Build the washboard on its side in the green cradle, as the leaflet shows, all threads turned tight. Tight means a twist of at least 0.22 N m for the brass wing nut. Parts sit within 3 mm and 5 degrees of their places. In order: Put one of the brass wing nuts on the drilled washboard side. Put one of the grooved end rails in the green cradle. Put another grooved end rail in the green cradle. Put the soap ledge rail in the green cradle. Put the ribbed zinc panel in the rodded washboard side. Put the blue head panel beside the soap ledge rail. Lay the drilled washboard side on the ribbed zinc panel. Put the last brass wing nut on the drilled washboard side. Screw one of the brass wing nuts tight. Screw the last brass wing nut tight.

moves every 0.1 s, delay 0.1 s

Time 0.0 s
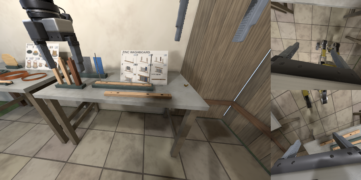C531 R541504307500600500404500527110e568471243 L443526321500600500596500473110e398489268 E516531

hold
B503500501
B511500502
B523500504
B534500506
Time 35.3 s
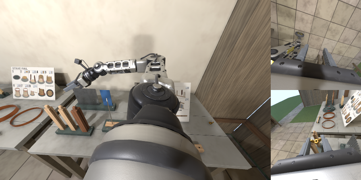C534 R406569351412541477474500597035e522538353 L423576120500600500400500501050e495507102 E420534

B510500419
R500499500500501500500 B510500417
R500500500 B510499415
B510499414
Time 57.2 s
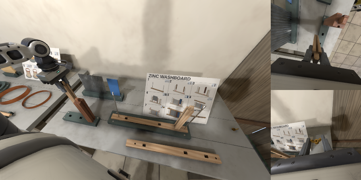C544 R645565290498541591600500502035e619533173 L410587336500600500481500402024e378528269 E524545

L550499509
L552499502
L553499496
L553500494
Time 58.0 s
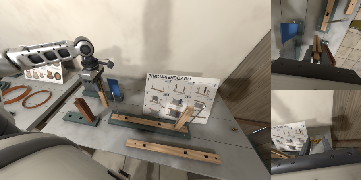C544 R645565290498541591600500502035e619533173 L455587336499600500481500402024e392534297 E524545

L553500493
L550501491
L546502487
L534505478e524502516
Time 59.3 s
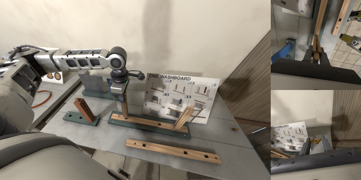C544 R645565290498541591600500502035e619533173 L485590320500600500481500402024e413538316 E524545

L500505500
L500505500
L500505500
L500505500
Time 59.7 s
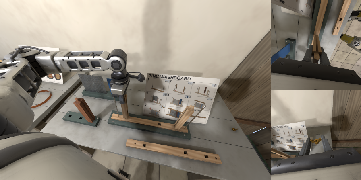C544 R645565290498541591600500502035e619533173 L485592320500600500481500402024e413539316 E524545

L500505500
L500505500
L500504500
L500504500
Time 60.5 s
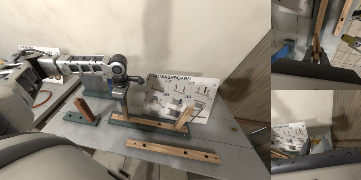C544 R645565290498541591600500502035e619533173 L485597320500600500481500402024e413541315 E524545

L500503500
hold
hold
L500500500500500500526
L500499500
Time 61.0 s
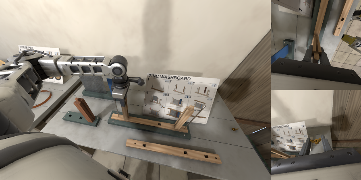C544 R645565290498541591600500502035e619533174 L485598320500600500481500402024e414541315 E524545

L500498500
hold
hold
hold
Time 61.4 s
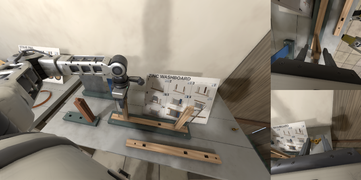C544 R645565290498541591600500502035e619533173 L485597320500600500481500402050e414541315 E524545

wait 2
L500492500
L500482500
L500470500
L499461500
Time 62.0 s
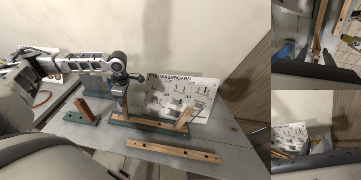C544 R645565290498541591600500502035e619533173 L485592320500600500481500402050e413539315 E524545

L496458500
L490461499
L475474499e479487487
L461487499e465492476
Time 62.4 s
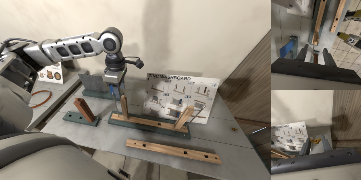C544 R645565290498541591600500502035e619533173 L482575320500600500481500402050e412533315 E524545

L453496499e459496467
L451500499500500500504
L451504498
L451508498499500500504
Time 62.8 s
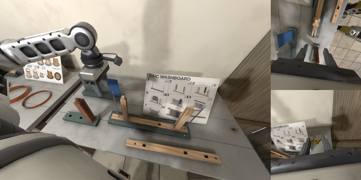C544 R645565290498541591600500502035e619533173 L462574319500600500481500402054e396531302 E524545

L451510498
L451510498
L454509498
L459508499501500501503
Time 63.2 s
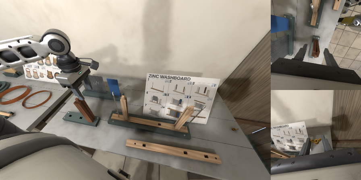C544 R645565290498541591600500502035e619533174 L441578318501600499481500402057e382530281 E524545

L469507499e491499471
L479505500e495502482
L489502501
hold
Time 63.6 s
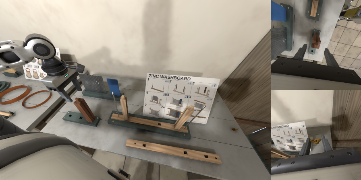C544 R645565290498541591600500502035e619533174 L429580318500600500481500402060e378529268 E524545

hold
hold
L500505499
L500511499
L500515500
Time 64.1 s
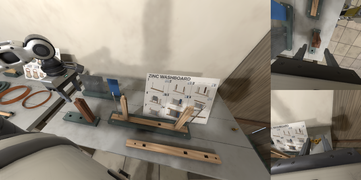C544 R645565290498541591600500502035e619533173 L429581318500600500481500402060e378529267 E524545

L500516501
L501516500
L501516500
L500515500
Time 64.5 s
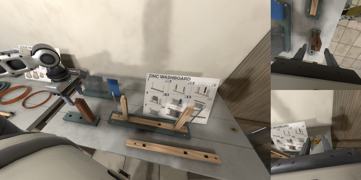C544 R645565290498541591600500502035e619533173 L429588318500600500481500402060e378529267 E524545

L499515500
L500516500
L500516500
L500514500
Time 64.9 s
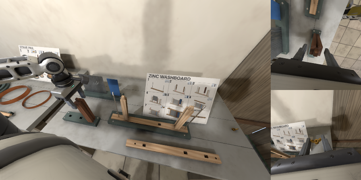C544 R645565290498541591600500502035e619533174 L429595318500600500481500402060e378528268 E524545

L500512500
L501508500
hold
hold
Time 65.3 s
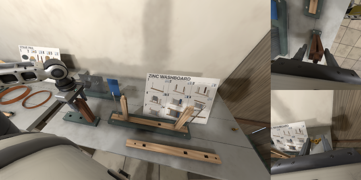C544 R645565290498541591600500502035e619533173 L429600318500600500481500402060e379528269 E524545

L500499500500500500460
L500499500500500500460
L500500500500500500460
L500500500500500500490
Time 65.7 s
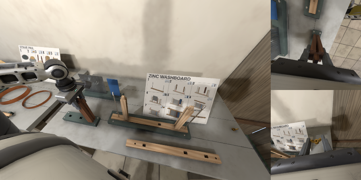C544 R645565290498541591600500502035e619533173 L429600318500600500481500402036e379528269 E524545

L500500500500500500490
L500500500500500500490
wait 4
L500492500
L500483500
L500477500
L503476499
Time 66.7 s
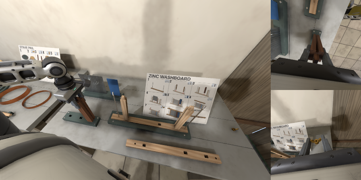C544 R645565290498541591600500502035e619533173 L429597318500600500481500402036e378528269 E524545

L511480497
L520486495
L534492492
L546496488
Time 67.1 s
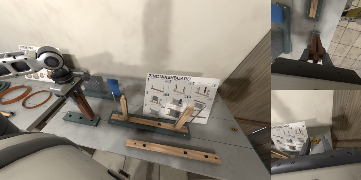C544 R645565290498541591600500502035e619533174 L435588316499600500481500402036e380529273 E524545

L551498486
L552498486
L552498487
L552499487e537508552
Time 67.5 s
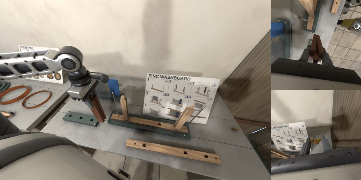C544 R645565290498541591600500502035e619533174 L454587311499600500481500402036e386532288 E524545

L552499488e545505550
L553499489e550505547
L553499490e555504542
Re500500500 L553500491e557505535
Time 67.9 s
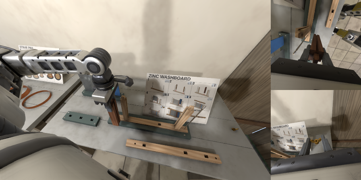C544 R645565290498541591600500502035e619534173 L480586306499600500481500402036e411535315 E524545

L553500494e557505528
L553502497e557504521
L552503502e554503515
L552503506
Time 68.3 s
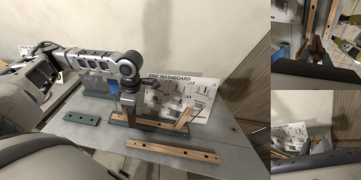C544 R645565290498541591600500502035e619533173 L500587304499600500481500402036e431537323 E524545

L552504509
L552505510
L550505510
L546504509
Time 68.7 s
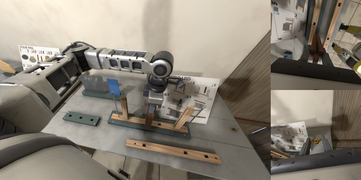C544 R645565290498541591600500502035e619533173 L525589307499600500481500402036e458538325 E524545

L535503507
L524502505
L511500503
hold
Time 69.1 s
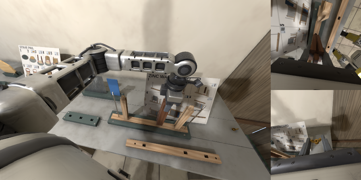C544 R645565290498541591600500502035e619533173 L538590309499600500481500402036e467539324 E524545

L500499501
hold
L500500500
L500502500
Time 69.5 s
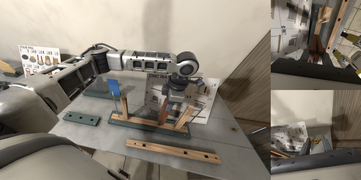C544 R645565290498541591600500502035e619533173 L539590310500600500481500402036e468539324 E524545

L500504500
L500505500
L500505500
L500505500
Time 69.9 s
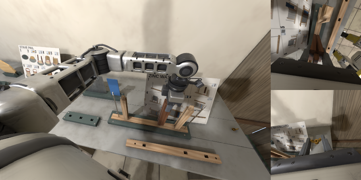C544 R645565290498541591600500502035e619533173 L539592310500600500481500402036e468540324 E524545

L500505500
L500505500
L500505500
L500505500
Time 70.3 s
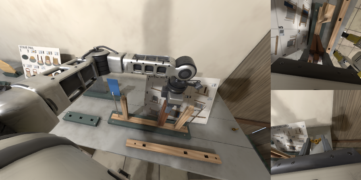C544 R645565290498541591600500502035e619533173 L539594310500600500481500402036e468541323 E524545

L500504500
L500504500
L500505500
L500505500
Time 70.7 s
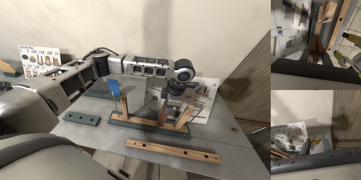C544 R645565290498541591600500502035e619533173 L539596310500600500481500402036e468542323 E524545

L500504500
L500502500
hold
hold
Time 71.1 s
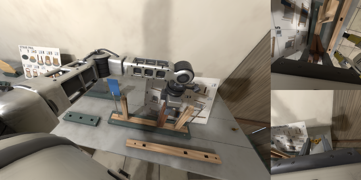C544 R645565290498541591600500502035e619533174 L539598310500600500481500402036e468543323 E524545

L499501500500500500524
L499499500
hold
hold
hold
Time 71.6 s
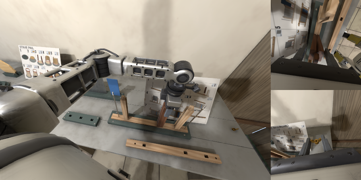C544 R645565290498541591600500502035e619533173 L538598310500600500481500402060e468543323 E524545

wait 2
L500491500e500492501
L500481500
L500467500
L500458501
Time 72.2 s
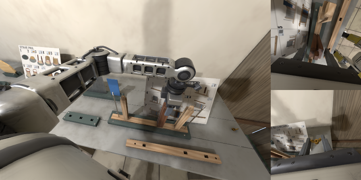C544 R645565290498541591600500502035e619533173 L538592310500600500481500402060e468538324 E524545

L495457504
L488463507
L474476515
L462490522
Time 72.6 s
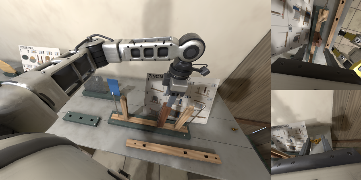C544 R645565290498541591600500502035e619533174 L536577311500600500481500402060e466532325 E524545

L456498526e454499504
L455499527e453499500
L455499527e453500498
L454499526e455501495
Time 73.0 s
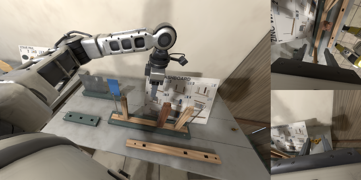C544 R645565290498541591600500502035e619533173 L519574322500600500481500402060e448531326 E524545

L454499526e457501493
L454500527e459501490
L455499527e462500488
L455499527e465500486
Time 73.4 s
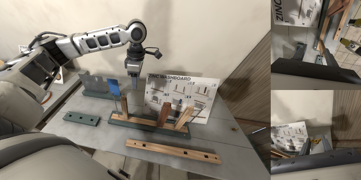C544 R645565290498541591600500502035e619533173 L496573334500600500481500402060e424532321 E524545

L455500527e467500485
L455501527
L455502526
L455505526500500500495
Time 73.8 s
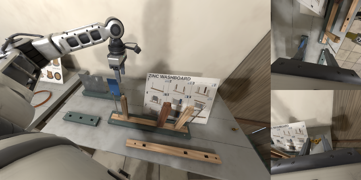C544 R645565290498541591600500502035e619533173 L479573345500600500481500402060e414532316 E524545

L456508527
L456510527500500501497
L456512526
L456513526501500500496
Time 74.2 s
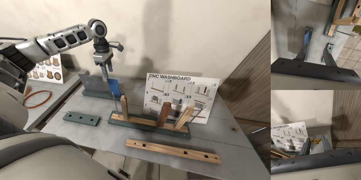C544 R645565290498541591600500502035e619533173 L458577357500600499481499402052e404533310 E524545

L456513526
L456513526501500500496e493500494
L457513526e497499498
L456513525500500501497e501501501
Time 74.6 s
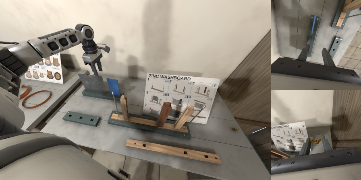C544 R645565290498541591600500502035e619533173 L441582367501600500481500402044e401534307 E524545

L458513524e504501504
L462512523e507502506
L472508518
L482506512
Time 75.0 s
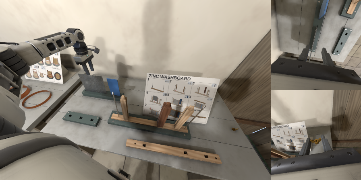C544 R645565290498541591600500502035e619533173 L423587377500600499481499402041e403534308 E524545

L492503506
hold
hold
L500505500
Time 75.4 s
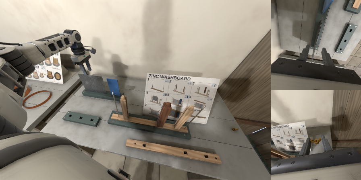C544 R645565290498541591600500502035e619533173 L418589380500600500480500402041e404535310 E524545

L499511499
L500515499
L500515499
L500515499
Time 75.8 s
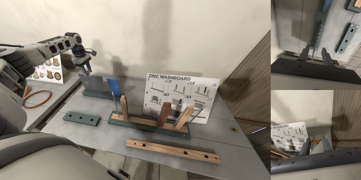C544 R645565290498541591600500502035e619533173 L418594380500600500481500402041e404537309 E524545

L500515499
L500516499
L500516499
L500514499
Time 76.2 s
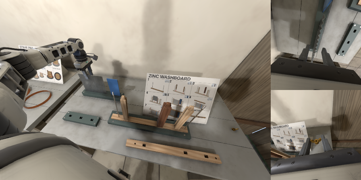C544 R645565290498541591600500502035e619533173 L418600380500600500481500402041e404538309 E524545

L500512499
L500507499
hold
hold
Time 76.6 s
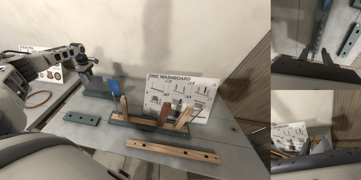C544 R645565290498541591600500502035e619533173 L418605379500600500481500402041e404540309 E524545

L499500500500500500460
hold
L500500500
hold
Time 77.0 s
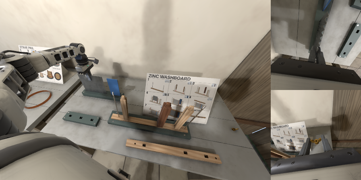C544 R645565290498541591600500502035e619533174 L418605379500600499481499402005e404540309 E524545

hold
hold
L500492500
L500483500
L500476500
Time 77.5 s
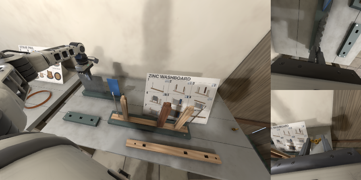C544 R645565290498541591600500502035e619533173 L418603379500600499481499402005e404540309 E524545

L501473499
L503471495
L506468490
L510462484
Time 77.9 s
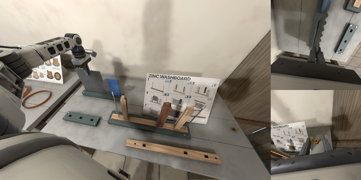C544 R645565290498541591600500502035e619533173 L419591378500600500481500402005e402537308 E524545

L514457480e488487490
L515454478e490487491
L515454477e493488491
L516454477
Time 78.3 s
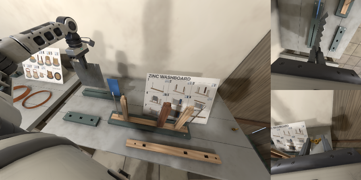C544 R645565290498541591600500502035e619533173 L425573369499600500481500402005e398532304 E524545

L516454477
L516455477
L518456477e501487499
L522461477e502478499
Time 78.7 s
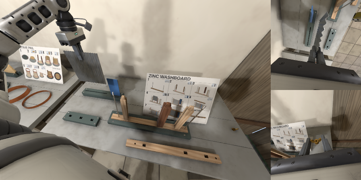C544 R645565290498541591600500502035e619533173 L431553360500600500481500402005e397528303 E524545

L527467478e503473498
L532474479e506476501
L537480480e510481505
L543488480e514485509
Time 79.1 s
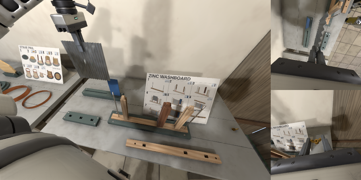C544 R645565290498541591600500502035e619533174 L443540350499600500481500402005e398518303 E524545

L547493480
L549495480
L550496481500500499500
L550497481e525482512
